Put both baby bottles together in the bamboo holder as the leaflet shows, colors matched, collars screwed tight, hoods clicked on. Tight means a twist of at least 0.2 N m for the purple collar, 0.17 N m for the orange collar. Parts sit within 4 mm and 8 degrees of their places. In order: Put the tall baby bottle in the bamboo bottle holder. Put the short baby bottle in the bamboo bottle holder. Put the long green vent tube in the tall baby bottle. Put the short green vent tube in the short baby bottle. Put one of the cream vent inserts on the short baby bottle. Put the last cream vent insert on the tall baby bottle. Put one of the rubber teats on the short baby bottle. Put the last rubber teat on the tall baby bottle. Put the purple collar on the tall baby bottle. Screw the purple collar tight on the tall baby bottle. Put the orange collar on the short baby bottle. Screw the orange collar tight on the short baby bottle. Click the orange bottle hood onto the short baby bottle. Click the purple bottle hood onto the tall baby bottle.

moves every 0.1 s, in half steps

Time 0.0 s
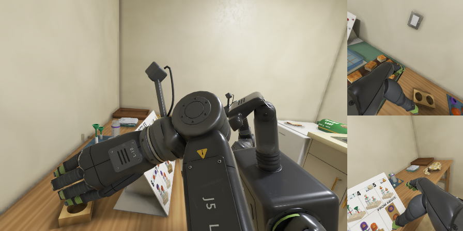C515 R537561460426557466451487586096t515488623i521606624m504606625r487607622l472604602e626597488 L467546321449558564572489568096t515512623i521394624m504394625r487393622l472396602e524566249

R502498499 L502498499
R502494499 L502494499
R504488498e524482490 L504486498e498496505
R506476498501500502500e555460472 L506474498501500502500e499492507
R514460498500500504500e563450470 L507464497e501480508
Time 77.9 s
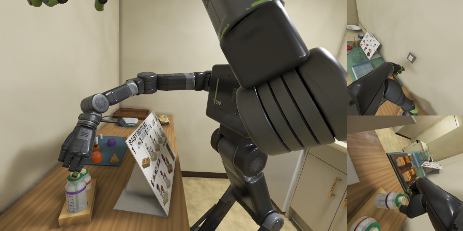C515 R432581359467593487537500407010t515528625i515563626m507543569r490541561l478540555e470516454 L456475326430558541542489590096t515512623i521394624m504394625r487393622l472396602e535507297

hold
R504498502500498500500t500503499i501498499
Rt501500500i500499500
R502498504500496500500t500499500i500501500
R500494506t500498500i500502500
R502478514t500498500i500502500
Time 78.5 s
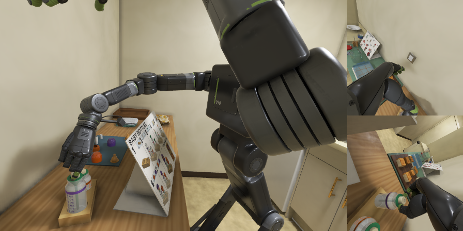C515 R432581359467593486539500408012t515527625i515565626m507543569r490541561l478540555e470517454 L456475326430558541542489590096t515512623i521394624m504394625r487393622l472396602e535507297

R502460526t500497500i500503500
R501460560t500495500i500506500m500500502r500500502l500500501e491464562
R501474592t500496500l500499503
R501494614t500498500m500500502r500500502l501499503
R501508618m500500502r500500502l501499503
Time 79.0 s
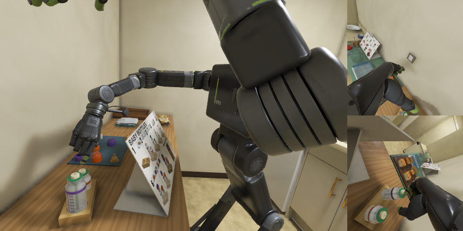C515 R432575374467593486539500408020t515522625i515571626m507543571r490541563l478539558e468511470 L457474326430558541543489590096t515512623i521394624m504394625r487393622l472396602e535507297

R501518618m500500503r500500502e511506604
R501524616500502500500r500500502e517508602
R501528614e521510594
R503532614r500499501e525518588
R503532612e533518588
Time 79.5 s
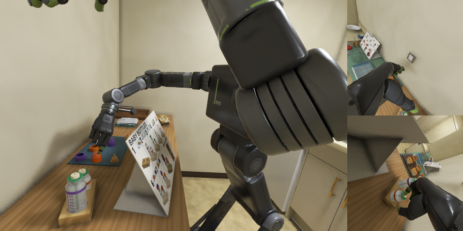C515 R433581402466593486538500408020t515522625i515572626m507543574r490541566l479539560e473513495 L456474327430558541543489590096t515512623i521394624m504394625r487393622l472396602e535507297

R503538612500502498500m500500501e535524580
R501542610e539524576
R501546606e539520568
R501548600
R503550594
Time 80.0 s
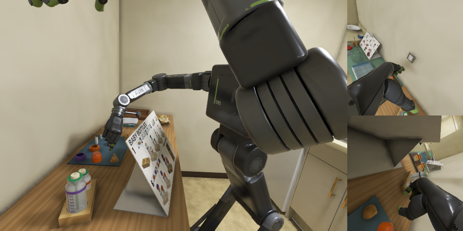C515 R433592428467593486537500407020t515522625i515572626m507543574r490540566l479539560e482518512 L456474327430558541542489590096t515512623i521394624m504394625r487393622l472396602e535507297

R503548574
R503544548
R502526522
R500510508500502502500
hold
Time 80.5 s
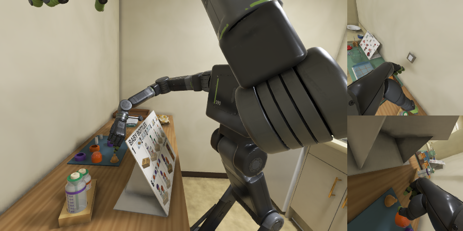C515 R434600439467593486537500407020t515522625i515572626m507543574r490540566l479539560e487522517 L456474327430558541542489590096t515512623i521394624m504394625r487393622l472396602e535507297

hold
hold
hold
hold
R502496496
hold
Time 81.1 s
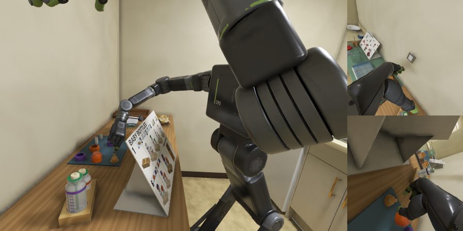C515 R434600439466593487537500407020t515522625i515572626m507543574r490540566l479539560e487522517 L456474327430558541542489590096t515512623i521394624m504394625r487393622l472396602e535507297

hold
hold
R502508498t500504500i500497500
R502520498t500506500i500495500
R502532498i500495500
R500536500t500503499i500496499m500500499
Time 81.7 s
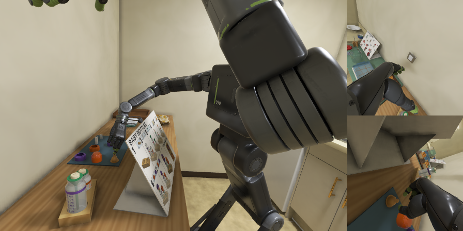C515 R434604439466593486537500407013t515527625i516568626m507543574r490540566l479539560e486524516 L456474327430558541542489590096t515512623i521394624m504394625r487393622l472396602e535507297

R500534500t500505499i500495499m500500497r500500498l500500498
R502526500t500502500i500498500m499500500r500501500l501500500
R502514500t500503500i500497500m500500499r500500499l500500499
R502502500500500500500t500498500i500501500m500500502r500500501l500500501
R502498500t500498500
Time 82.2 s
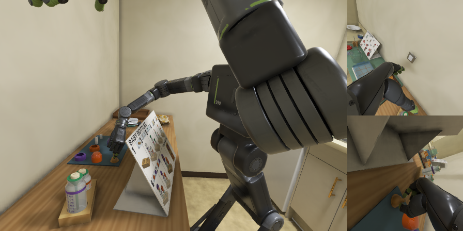C515 R433610439466593486537500407007t515531624i516564625m506543573r490540565l479539559e486528515 L456474327430558541542489590096t515512623i521394624m504394625r487393622l472396602e535507297

Ri499502500
hold
Rt500504500i500497500
R502498500500502500500e494490496
Rt500504500i500496500e496490498
R502496498500504500500t500504500i500496500
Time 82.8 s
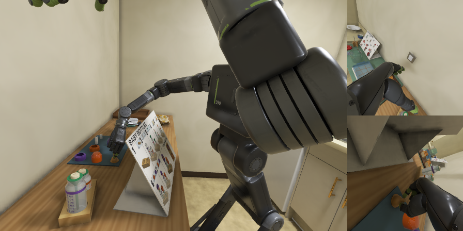C515 R433610439466593487536500407005t515532624i516562625m506543574r490540566l479539559e486526514 L456474327430558541542489590096t515512623i521394624m504394625r487393622l472396602e535507297

Ri500496500
R502498500500504500500t500503500i501496500
R502498500500504500500t499499500i500498500
R502498500500504500500t500503499i500497499m500500499r500500499l500500499
R502496500500504500500t500504499m500500497r500500498l500501498
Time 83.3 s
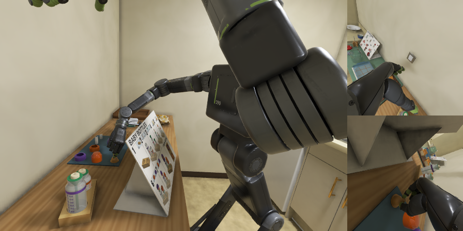C515 R433610439466593488533499406002t515534624i516559625m506543574r490540566l479539559e486526514 L456474327430558541542489590096t515512623i521394624m504394625r487393622l472396602e535507297

R502496500t501505499i501497499r500500497l501500497
R502484496500504502500m500500497r500500497l501500497
R500464488m500500497r500501498l500500498
R498440466500504500500r500501498l500501499
R495430436502504500500
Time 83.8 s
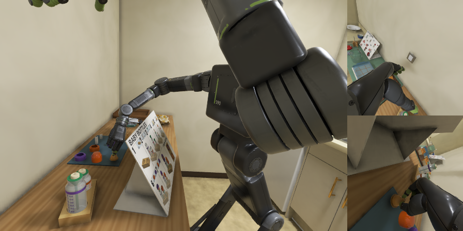C515 R433606437465593489531500405001t515535624i516559625m507543570r490541562l479539556e485523515 L456474327430558541542489590096t515512623i521394624m504394625r487393622l472396602e535507297

R491428410502506500500
R489432398500508500500e457460438
R489438394500508500500
R491442392500510500500
R489446390500510500500
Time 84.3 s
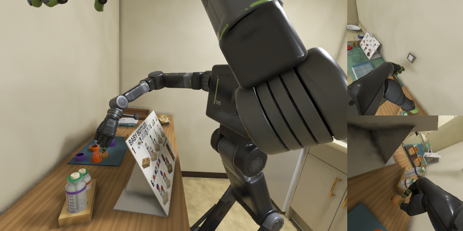C515 R429589413465593492524500403001t515535624i516559625m507543569r490541561l479540555e476514501 L456475327430558541542489590096t515512623i521394624m504394625r487393622l472396602e535507297

R489448388500510500500e467468408
R489456386500508500500e471468398
R489464388498508502500
R489480402
R493502426
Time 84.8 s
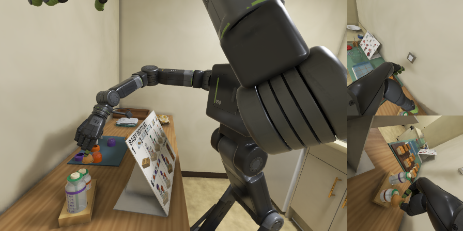C515 R426580386465593494518500402001t515535624i516559625m507543569r490541561l479540555e469508478 L456474327430558541542489590096t515512623i521394624m504394625r487393622l472396602e535507297

R497510454500502500500
hold
R500498498
hold
hold
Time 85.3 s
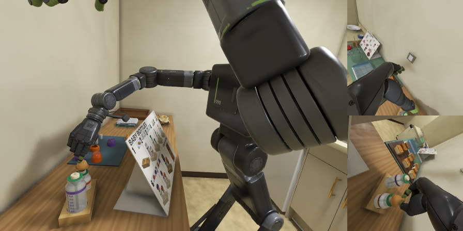C515 R425581380465593494517500401001t515535624i516559625m507543569r490541561l479540555e468510472 L456474327430558541542489590096t515512623i521394624m504394625r487393622l472396602e535507297

hold
hold
R502498502
R502498504
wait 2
R502498502
hold
R502500502
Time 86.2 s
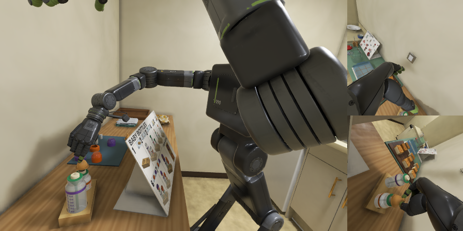C515 R425581380465593494517500401001t515535624i516559625m507543569r490541561l479540555e468510472 L456474327430558541542489590096t515512623i521394624m504394625r487393622l472396602e535507297

R500510500498500500500
R500522500496500498500
R502526500t502504499i500497499
R502524500
R502512500
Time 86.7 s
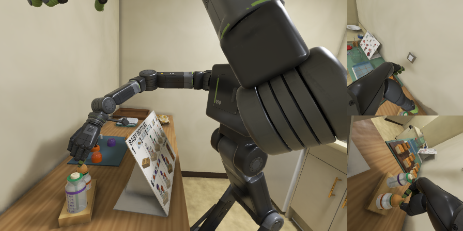C515 R425586380466594493517498401001t516535624i516559625m507543569r490541561l479540555e469514472 L456475327430558541542489590096t515512623i521394624m504394625r487393622l472396602e535507297

hold
hold
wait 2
R502498502500498500500t500502500i500498500
Rt500499500i500499500
R502498502500496500500i500501500
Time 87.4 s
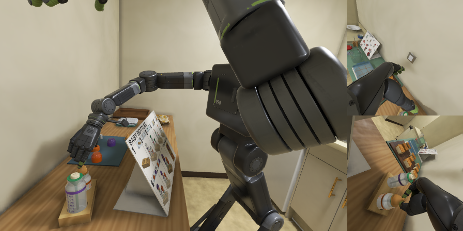C515 R425587380466594492518498402001t516535625i516559626m507543569r490541561l479540555e469515472 L456474327430558541542489590096t515512623i521394624m504394625r487393622l472396602e535507297

R502496504t500498500i500502500
R500478514500502500500t500498500i500503500e498476508
R498458530500512500500t500497500i499503500e498456526
R491452568500528500500t500494500i500506500m500500502r500500502l500500501e503432552 Le498502500
R487466604500540500500t499494500i499505500r500499503l500500502e509426570
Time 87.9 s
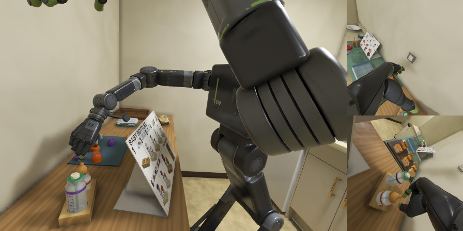C515 R424581385465594495511499401008t516531624i515563625m507543570r490541561l479540556e469508477 L456475326430558541543488590096t515512623i521394624m504394625r487393622l472396602e535507297

R483482626500550500500m500500502e517432582
R487492626502554498500m500500502r500500502l500500502e521466584
R489500628502560498500m500500502r500500502
R488506634502568500500m500500502
R488510638500574500500l500499501
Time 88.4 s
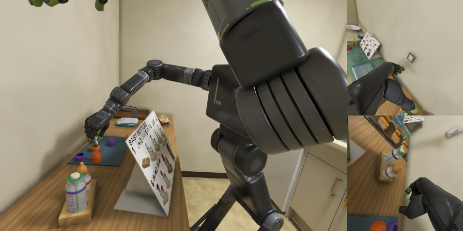C515 R421580417467594512465500406014t515526624i515567626m507543573r490540565l478540558e475500498 L456474327430558541543489590096t515512623i521394624m504394625r487393622l472396602e535507297

R492512636500576500500
R495514632502576500500e533524566
R499516630504574500500m499500501e529514550
R503518632502576500500e529512548
R508522634502574500500e528516540
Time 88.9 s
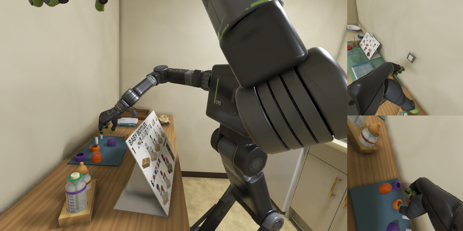C515 R421584450480594529417500445014t515526624i515567626m506543574r490540566l478539559e483506515 L456474327430558541543489590096t515512623i521394624m504394625r487393622l472396602e535507297

R512524636502574500500e528518538
R514526640504574500500e528516536
R520530644502572500500e530514536
R522532642502566500500
R526536638502556498500
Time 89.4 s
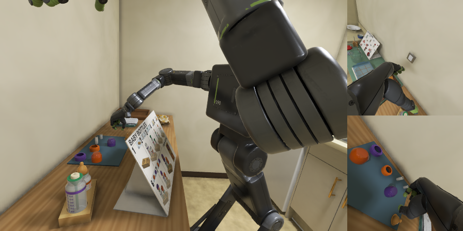C515 R425591484500593536400500502014t515526624i515567626m506543574r490540566l478539559e492509525 L456474327430558541543489590096t515512623i521394624m504394625r487393622l472396602e535507297

R525538630502546498500
R523538608502530500500
R517538578502516500500
R512528544
R506514518
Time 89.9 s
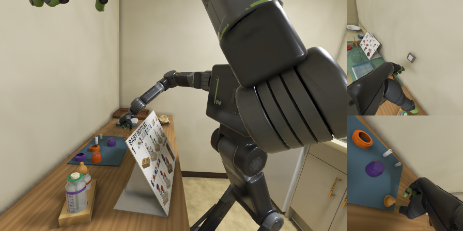C515 R431600508510593535403500525014t515526624i515567626m506543574r490540566l478539559e499512531 L456474327430558541542489590096t515512623i521394624m504394625r487393622l472396602e535507297

hold
hold
hold
hold
hold
R502496496
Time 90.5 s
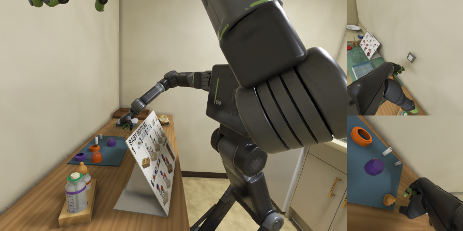C515 R431601508509593536403500525014t515526624i515567626m506543574r490540566l478539559e499512531 L456474327430558541542489590096t515512623i521394624m504394625r487393622l472396602e535507297

hold
hold
hold
R504516498t500501500i500498500
R504534498500500502500t500505499i501495499m500501498r500500499l501500499e484504486
R504546498t500502500i500498500m500501500r500500501l501500500e480508482
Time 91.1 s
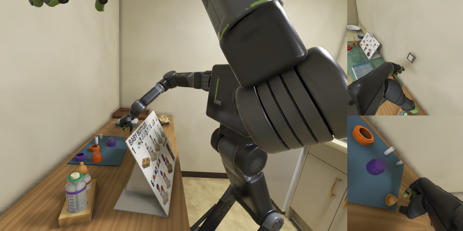C515 R431604508509593536403500525011t515528624i515565625m506543574r490540565l478539559e498513530 L456474327430558541542489590096t515512623i521394624m504394625r487393622l472396602e535507297

R502538498e484512484
R504524498l500500501
hold
hold
R502496498
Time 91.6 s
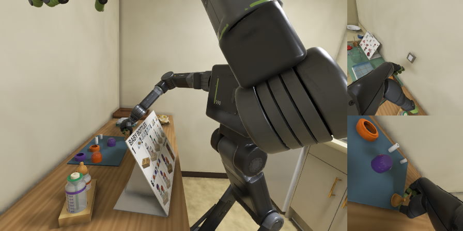C515 R431609508509593536403500525011t515528624i515565626m506544574r490540566l479539560e495515528 L456474327430558541543489590096t515512623i521394624m504394625r487393622l472396602e535507297

hold
Rt500505500i501494500
R502498500500498500500
R502498500500496500500t500505500i501494500
R502498500500496500500t500505500i500494500
R504496498500496500500t500504500i500494500
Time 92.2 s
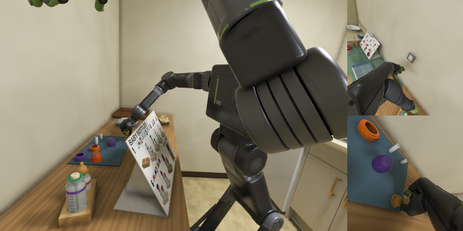C515 R431610508508593536403500523002t515534625i516559626m506544574r490540566l479539560e496515528 L456474327430558541542489590096t515512623i521394624m504394625r487393622l472396602e535507297

R504496498500496500500t500502499i500497499
R502496500500496500500t500504498i501495497m500500498r500500498l500500498
R502498500i501496498m500500497r500500497
R502498500500496500500t500507499i501494499m500500497l500500497
Rm500500497r500500497
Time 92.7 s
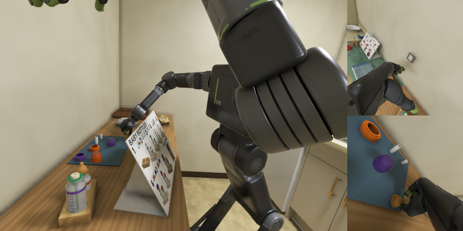C515 R431609508508593536402500521002t515534624i516557625m506544572r490540564l479539558e496515529 L456474327430558541542489590096t515512623i521394624m504394625r487393622l472396602e535507297

R502484494500494502500
R502460488500492502500
R498438470500486500500t501506498m500500499r499501499l500501499
R495426442500478500500
R493428412500470500500
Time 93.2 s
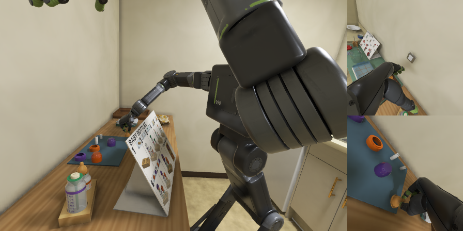C515 R430600502503593536401500510001t515535625i516557626m506544569r490541561l478540556e499512531 L456474327430558541543489590096t515512623i521394624m504394625r487393622l472396602e535507297

R491436396500466500500
R491446392500462500500e472482476
R491452390500460500500e466480468
R495456392500458500500
R497462394500458500500
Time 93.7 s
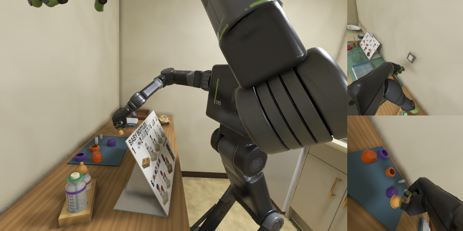C515 R427588480493593536402500483001t515535625i516557626m506544569r490541561l478540555e493508526 L456475327430558541542489590096t515512623i521394624m504394625r487393622l472396602e535507297

R497464398500458500500
R497468402500460500500
R499470402500460500500
R501472402500458500500e472484462
R501474404498458500500e472480460
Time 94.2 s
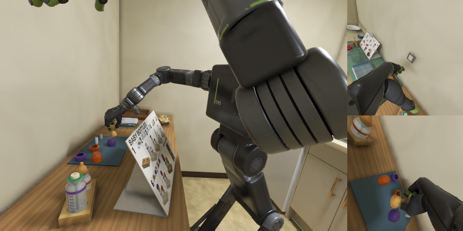C515 R425580453480593532415500447001t515535625i516557626m506544569r490541561l478540555e485506518 L456474327430558541542489590096t515512623i521394624m504394625r487393622l472396602e535507297

R501474408498460500500
R503474406498460500500
R505478406500458500500
R507478406500458500500
R509478404498458502500e473480444
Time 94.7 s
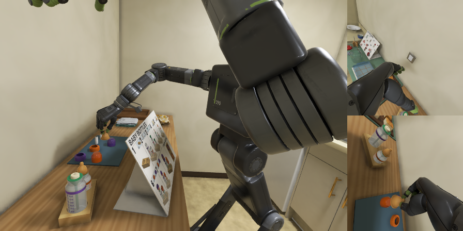C515 R424575430471593523438500421001t515535625i516557626m506544569r490541561l478540555e479502507 L456474327430558541542489590096t515512623i521394624m504394625r487393622l472396602e535507297

R509478402498460502500
R511480400500460500500t502506499i501493498
R513480398500458500500
R515480396498458500500
R517482392498460500500
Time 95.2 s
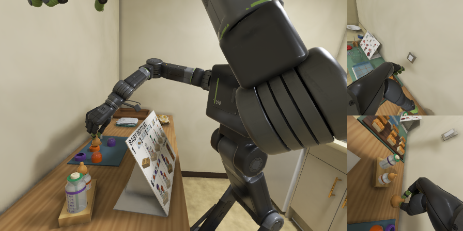C515 R426571405465593511469500405001t515534625i516557626m506544569r490541561l478540555e473497492 L456475327430558541542489590096t515512623i521394624m504394625r487393622l472396602e535507297

R519482388500462500500e483488414
R521484386500462500500e485496406
R521486386498464500500e489506408
R523490386498468500500e493520412
R523494388498474502500e497524406
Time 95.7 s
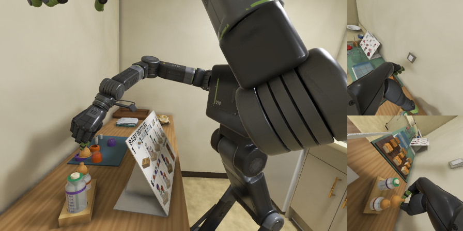C515 R429568376464593500499500400001t515534625i516557626m506544569r490541561l478540555e469497470 L456475327430558541542489590096t515512623i521394624m504394625r487393622l472396602e535507297

R521500400500482502500
R515510424
R509512454
R506508480498500500500
hold
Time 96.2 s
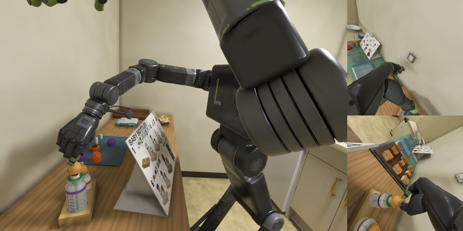C515 R432570359463593498507500400001t515534625i516557626m506544569r490541561l478540555e469502455 L456475326430558541542488590096t515512623i521394624m504394625r487393622l472396602e535507297

hold
hold
hold
hold
R502498504
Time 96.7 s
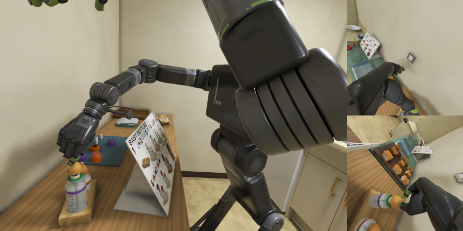C515 R432570359463593497507500400001t515534625i516557626m506544569r490541561l478540555e469502455 L456474327430558541543489590096t515512623i521394624m504394625r487393622l472396602e535507297

R502498506
hold
hold
hold
hold
R500510500498500500500
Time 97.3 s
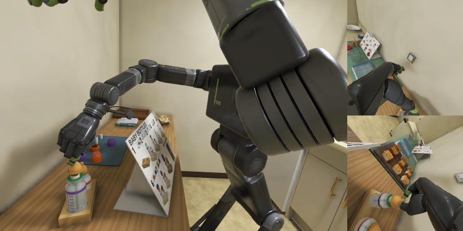C515 R432570359463593497507500400001t515534625i516557626m506544569r490541561l478540555e469502456 L456475326430558541542489590096t515512623i521394624m504394625r487393622l472396602e535507297

R498522498494500498500
R498528498
R498522500
R502514502
hold
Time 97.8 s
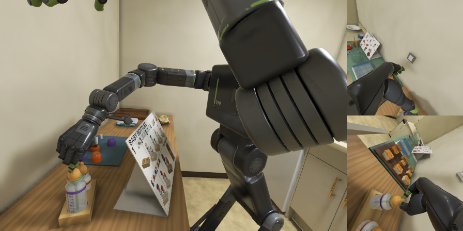C515 R431575358464593495507497400001t515534625i516557626m506544569r490541561l478540555e469507455 L456475326430558541542489590096t515512623i521394624m504394625r487393622l472396602e535507297

hold
hold
hold
Rt500503499i500497499
R500500504500498500500t501500500i500499500
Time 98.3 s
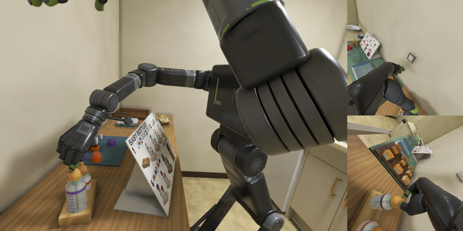C515 R432575358464593495507497400002t515534625i516557626m506544569r490541561l478540555e469507455 L456474326430558541542489590096t515512623i521394624m504394625r487393622l472396602e535507297

R500500504500496500500t500499500i500501500
R500496506t500498500i500502500
R496480512500502500500t500498500i500502500
R490462524498510498500t501497500i500503500e498468518
R473456552496522494500t500493499i499509499m500500502r500500502l500500501e496460540
